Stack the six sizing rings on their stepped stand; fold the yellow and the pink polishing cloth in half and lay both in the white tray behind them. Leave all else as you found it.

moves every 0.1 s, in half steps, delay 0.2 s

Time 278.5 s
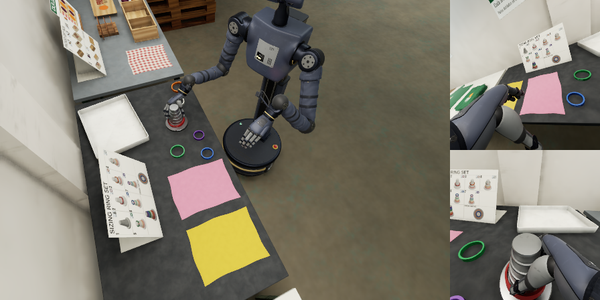C557 R439768480509581442403494476082t515500626i521599626m504594625r487595622l473595607e509754573 L540726414476597498564517575096t515512623i521394624m504394625r487393622l472396602e623741446

Rl500506497
Ri500503499
hold
Ri501505499
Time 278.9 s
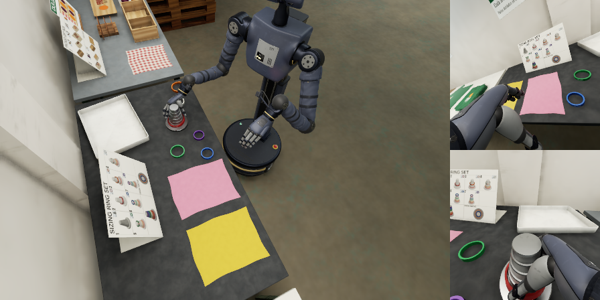C557 R439768480509581442403494476096t515490624i521603625m504605626r487605622l473602604e509754573 L540726414476597498564517575096t515512623i521394624m504394625r487393622l472396602e623741446

R499498502501500503500
R495496509504500508500i501500500
R491494516506502514500i500499500
R487492523509502519500
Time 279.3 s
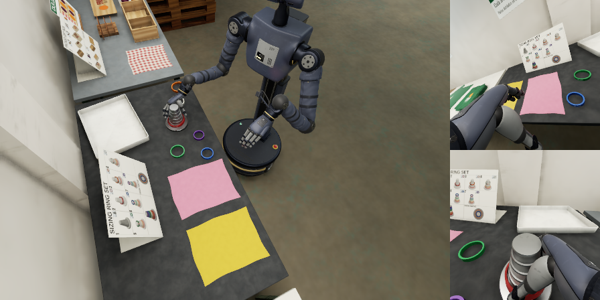C557 R439768480509581442403494476096t515488623i521607624m504606625r487606622l472604603e509754573 L540726414476597498564517575096t515512623i521394624m504394625r487393622l472396602e623741446

R487492523509502519500
R488492517506502514500
R492496512505502510500
hold
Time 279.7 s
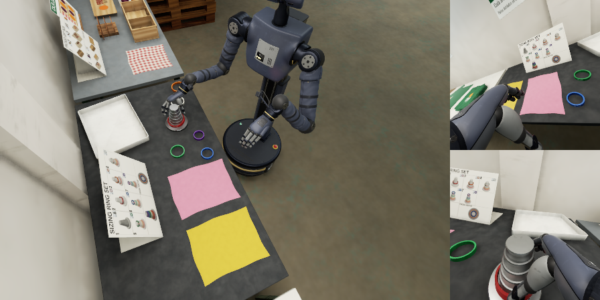C557 R436767484497585447404482477096t515488623i521602625m504606625r487606622l472604603e510754576 L540726414476597498564517575096t515512623i521394624m504394625r487393622l472396602e623741446

R499500502
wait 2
R500502500
R498506499
R498510499
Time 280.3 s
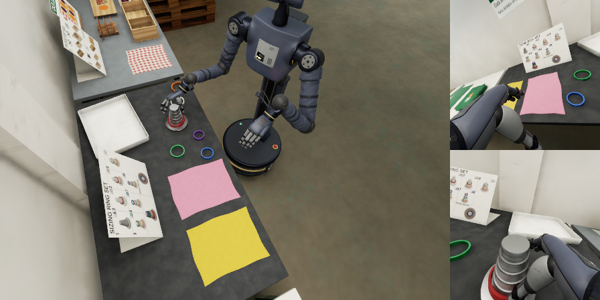C557 R435766486494586449405479477096t515488623i521602626m504606625r487606622l472604603e510754576 L540726414476597498564517575096t515512623i521394624m504394625r487393622l472396602e623741446

R500512500
R500512500
R500512500
R500510500
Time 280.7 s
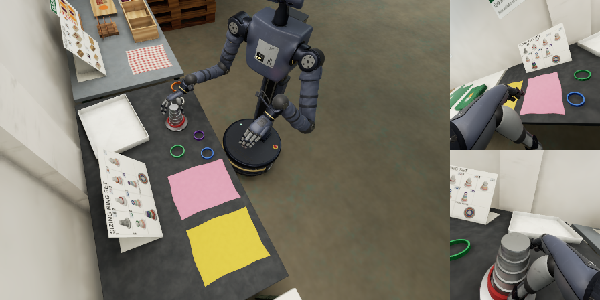C557 R435768486494586449405480477096t515488623i521602626m504606625r487606622l472604603e511754576 L540726414476597498564517575096t515512623i521394624m504394625r487393622l472396602e623741446

R502512501
R502512501
R500514500
R500512500
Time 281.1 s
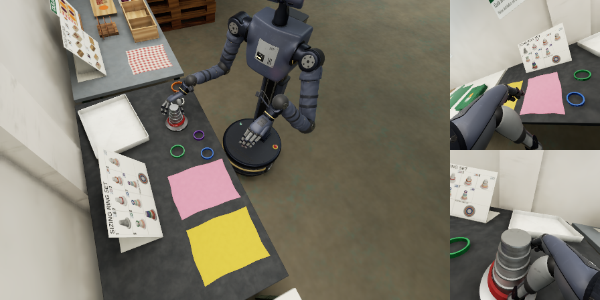C557 R435770486494586449405480477096t515487623i521602626m504606625r487606622l472604603e511754577 L540726414476597498564518575096t515512623i521394624m504394625r487393622l472396602e623741446

R500510500
R500508500
hold
hold
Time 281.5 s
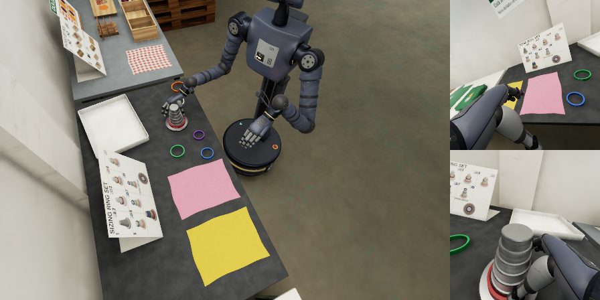C557 R435773486494586449405480477096t515487623i521602626m504606625r487606622l472604603e512754577 L540727414476597498564517575096t515512623i521394624m504394625r487393622l472396602e623741446

hold
R499470502t500497498i500508497m500503498r500504498l499504498
R499438502t500496498
R499412502t500497498
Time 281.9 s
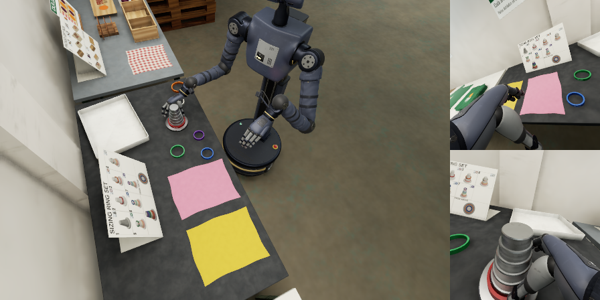C557 R435773486494586449405480477096t515487623i521602626m504606625r487606622l472604602e512754577 L540726414476597498564517575096t515512623i521394624m504394625r487393622l472396602e623741446

R501404504l500501499
R500402506
R498410512500502500500
R500450542503512497500
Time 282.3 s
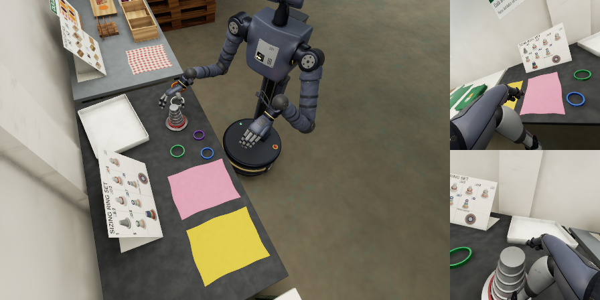C557 R435754487494585449405479477096t515484621i521607624m504609623r487610620l472607600e508753575 L540726414476597498564517575096t515512623i521394624m504394625r487393622l472396602e623741446

R501494571504524493500e518502529
R502522589504530493500e540506540
R503532593506530494500
R503538591507530492500
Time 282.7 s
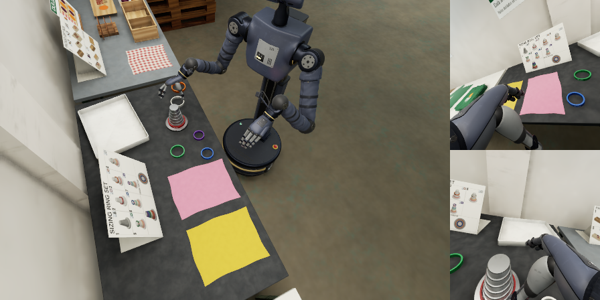C557 R435747500489587452402483491096t515484621i521607624m504609623r487610620l472607600e508753578 L540726414476597498564517575096t515512623i521394624m504394625r487393622l472396602e623741446

R501538590507530492500
R501536590504532493500
R501536590504532493500e546498533
R501536590506530494500e528488553
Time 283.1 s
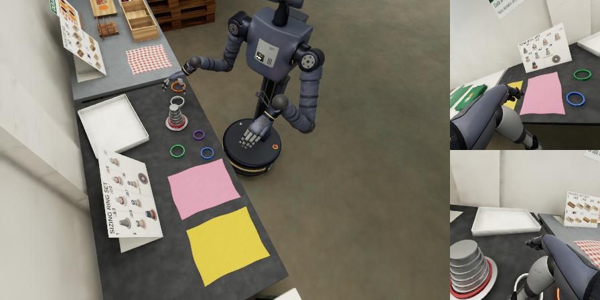C557 R435754517485589458401488510096t515484621i521607624m504609623r487610620l472607600e517754584 L540727414476597498564517575096t515512623i521394624m504394625r487393622l472396602e623741446

R501536592507530492500i500502499e524486551
R499536592507530492500e532492533
R501536590507530492500e530490530
R502536589506530494500e520484542
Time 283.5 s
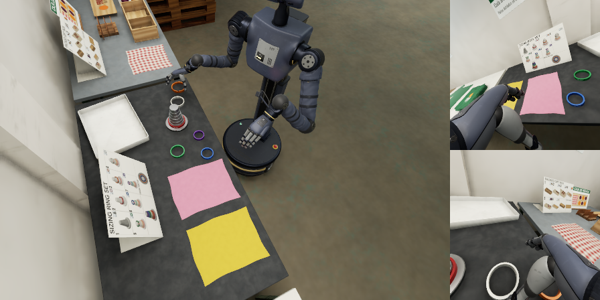C557 R435762537481592465406493532096t515484621i521606624m504609623r487610620l472607600e524752593 L540726414476597498564517575096t515512623i521394624m504394625r487393622l472396602e623741446

R500534586506530494500i500504498e518486537
R499526569504524495500
R500518548503516497500
R501510525503510497500
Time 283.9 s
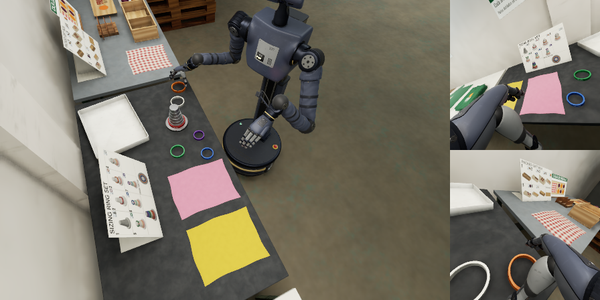C557 R435770556479594473414496551096t515484621i521605624m504609623r487610620l472607600e530750601 L540726414476597498564517575096t515512623i521394624m504394625r487393622l472396602e623741446

R501504511
hold
R499502502
hold
